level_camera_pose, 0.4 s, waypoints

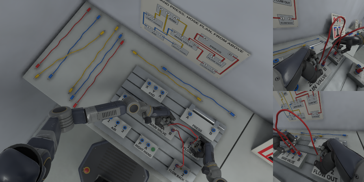R 272 1165 -15, -62 68 40, 54 -1 84, 0, tips 19 37 105, 19 50 106, 7 44 71, -9 40 63, -21 39 57. L 158 1163 62, 37 68 -64, -87 1 -49, 0, tips 19 -38 105, 21 -50 106, 7 -44 71, -9 -40 63, -21 -39 57. Base. Camera 1237, 0 98 20, 100 0 0
R568791246438568540554499584000t500500500i500500500m500500500r500500500l500500500 L540791265537568436413501451000t500500500i500500500m500500500r500500500l500500500 B500500500

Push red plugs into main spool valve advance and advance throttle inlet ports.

R568794246438568540554500584000t500509497i502492496m500500495r500500495l500501497 L539794265536568436413500451000t499497500i500503500m500500496r499499497l500499497
